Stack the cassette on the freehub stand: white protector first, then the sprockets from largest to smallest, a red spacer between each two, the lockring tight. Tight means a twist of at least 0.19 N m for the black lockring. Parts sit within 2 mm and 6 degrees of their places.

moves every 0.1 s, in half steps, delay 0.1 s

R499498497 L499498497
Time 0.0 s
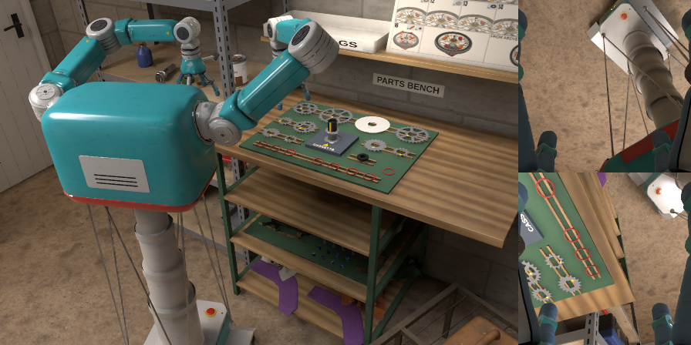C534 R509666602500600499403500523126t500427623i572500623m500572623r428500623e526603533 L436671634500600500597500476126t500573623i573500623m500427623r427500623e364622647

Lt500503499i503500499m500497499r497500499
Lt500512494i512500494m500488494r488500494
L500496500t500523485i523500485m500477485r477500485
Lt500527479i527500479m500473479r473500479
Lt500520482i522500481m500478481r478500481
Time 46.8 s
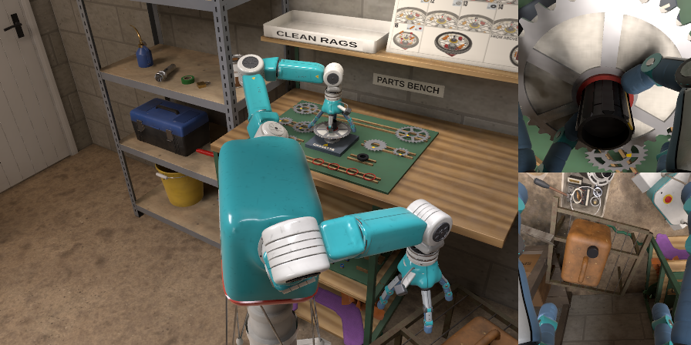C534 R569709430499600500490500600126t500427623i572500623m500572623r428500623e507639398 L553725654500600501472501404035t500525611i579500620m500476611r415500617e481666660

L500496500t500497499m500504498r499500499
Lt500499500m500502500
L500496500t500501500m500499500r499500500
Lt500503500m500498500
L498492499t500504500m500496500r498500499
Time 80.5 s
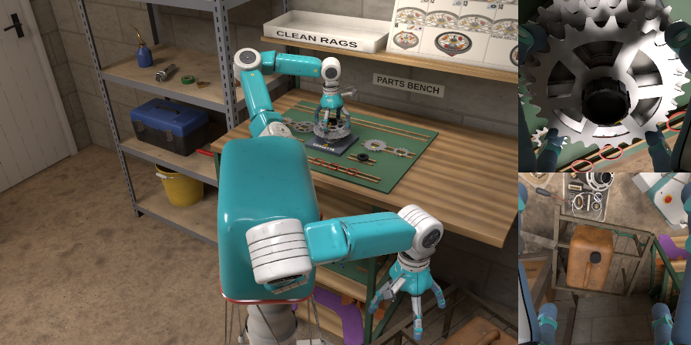C534 R564709426499600500496500600126t500427623i572500623m500572623r428500623e500639397 L553720654504600500588497452106t500561624i559500623m500442623r441500623e479659655

hold
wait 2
Lt500499500i498501500m500501500r502501500
L499496502t500499500i499500500m500501500r500500501
Lt500502500i502500500m500498500r498500500
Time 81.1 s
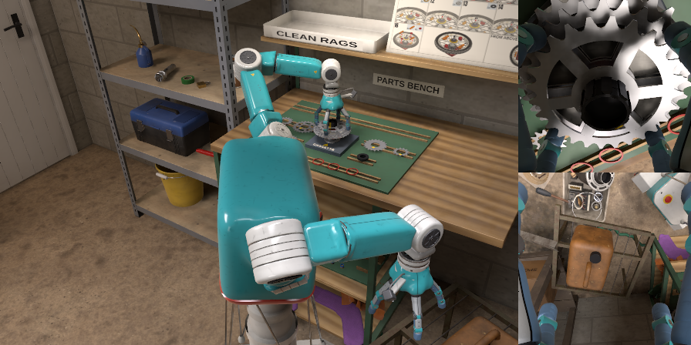C534 R564709426499600500496500600126t500427623i572500623m500572623r428500623e500639397 L553721654504600500588497452106t500561624i559500623m500441623r441500623e479659655

Lt500503500i503500500m500497500r498500500
L500492500t500504500i505500500m500496500r497500500
L500488500t500504500i506500500m500494500r495500500
L498484499r495500500
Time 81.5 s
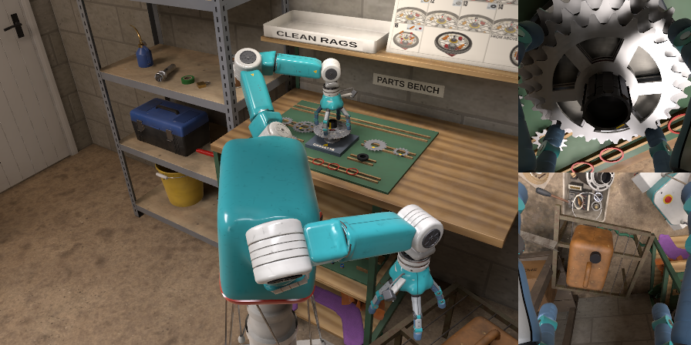C534 R564709426499600500496500600126t500427623i572500623m500572623r428500623e500639397 L553721654504600500588497452112t500564624i562500623m500439623r438500623e479659655

L498482499r497500500
L500486500
L500492500m500499500
L498498499499500502500
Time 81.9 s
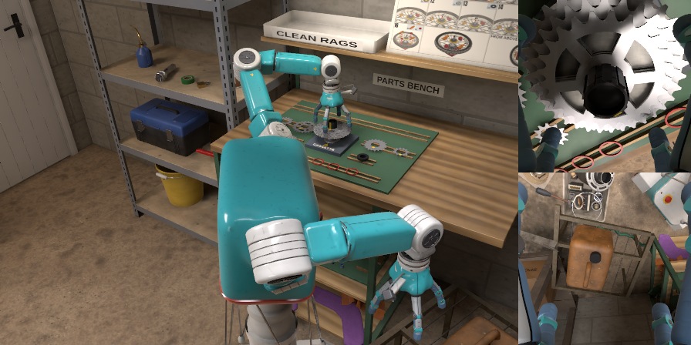C534 R564709426499600500496500600126t500427623i572500623m500572623r428500623e500639397 L553718654504600500588496452120t500567624i567500623m500434623r433500623e479658654

L498498499
hold
L500496500
L500486500
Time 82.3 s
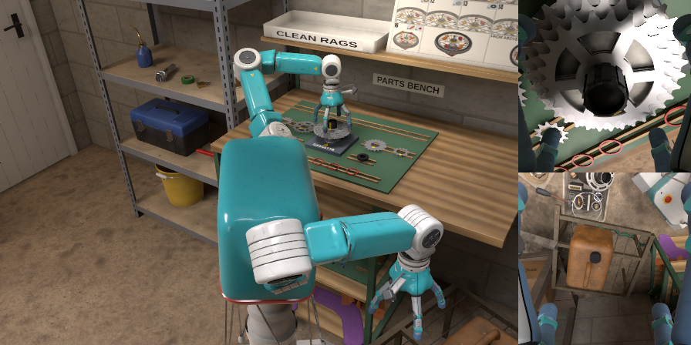C534 R564709426499600500496500600126t500427623i572500623m500572623r428500623e500639397 L553718654503600500588497452120t500567624i567500623m500433623r433500623e479658655

L500476500
L498472499
L498472499
L499482502
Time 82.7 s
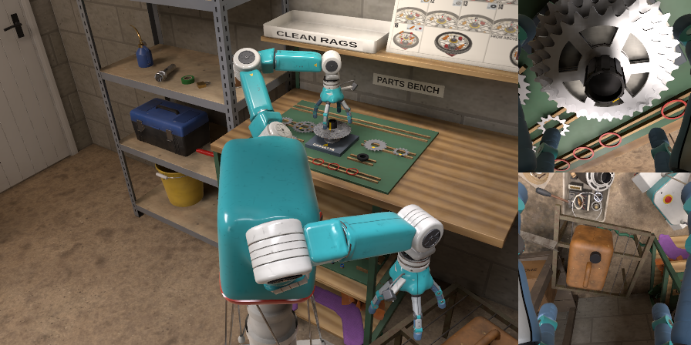C534 R564709426499600500496500600126t500427623i572500623m500572623r428500623e500639397 L553713654503600499588497452120t500567624i567500623m500433623r433500623e479658654

hold
L500498500
hold
B500500501
B500500508
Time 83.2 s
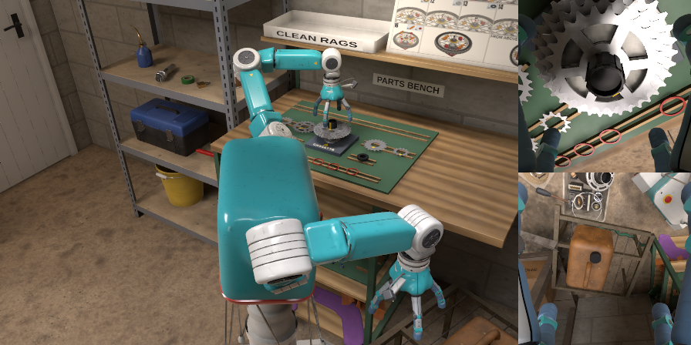C534 R564709426499600500496500600126t500427623i572500623m500572623r428500623e500639397 L553712654503600499588497452120t500567624i567500623m500433623r433500623e479658654

B499500522
L496498500 B499500540
R499498502 B499501553
L499498502 B499502563
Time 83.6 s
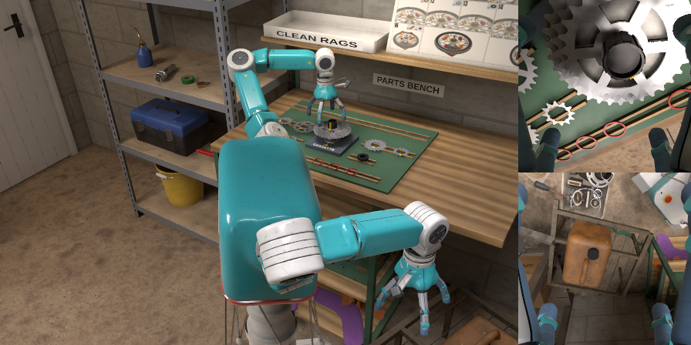C534 R569709430499600500490500600126t500427623i572500623m500572623r428500623e507639398 L545712657503600500590497457120t500567624i567500623m500433623r433500623e471658653

B499502570
B499504572
B498506569
B498507564
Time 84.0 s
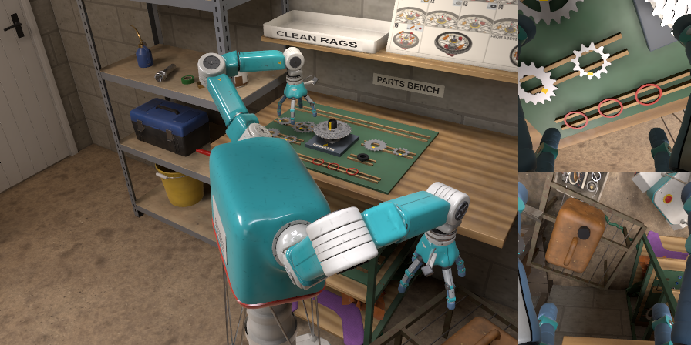C534 R584709445499600500472500596126t500427623i572500623m500572623r428500623e529639402 L517712664503600500597497475120t500567624i567500623m500433623r433500623e446658646

B499508555
L500498500 B499510540
B499510522
L501498498
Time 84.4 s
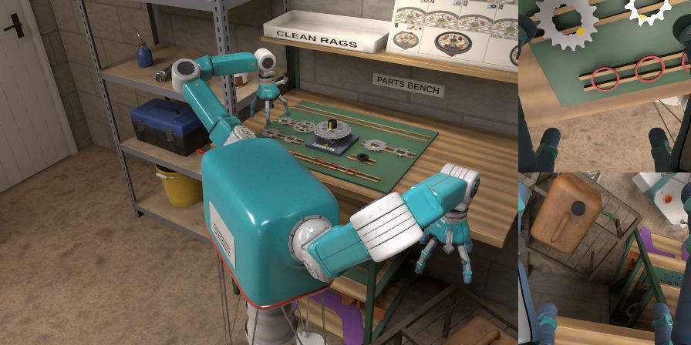C534 R595709461499600500457500590126t500427623i572500623m500572623r428500623e547639409 L495712666503600501599497490120t500567624i567500623m500433623r433500623e426658637

R497496496 L503496499
hold
hold
hold
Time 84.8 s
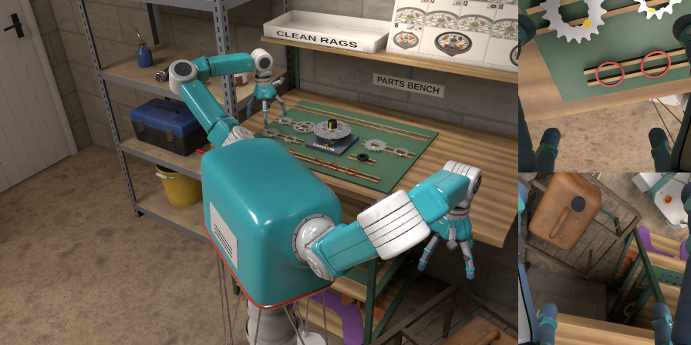C534 R596709462499600500456500590126t500427623i572500623m500572623r428500623e549639410 L493712666503600501600497492120t500567624i567500623m500433623r433500623e425658637

L513500486500498500500t500493500i492500500m500508500r507500500 B500500500
L529502472t500488500i487500500m500512500r511500500
L552506456500496500500i488500500m500512500r511500500
L563506442500494500500t500493500i488500500m500512500r511500500
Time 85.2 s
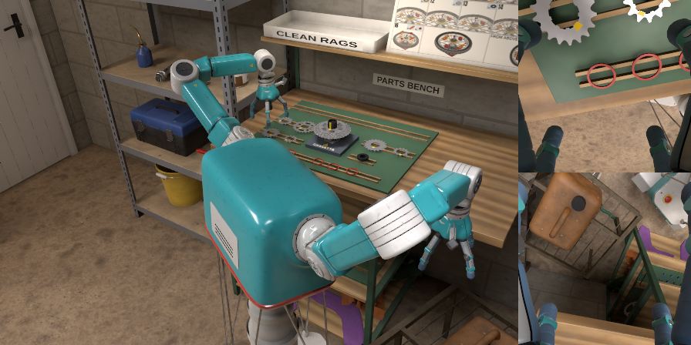C534 R596709463499600500456500590126t500427623i572500623m500572623r428500623e549639410 L497712664503600501600497493108t500561624i560500623m500439623r439500624e427659638

L570506432500492500500t500496500i487500500m500512500r511500500
L578508429499492502500t500496500i487500500m500512500r511500500
L580510430499492502500t500494500i488500500m500512500r511500500
L578508429500492500500t500492500i488500500m500512500r511500500
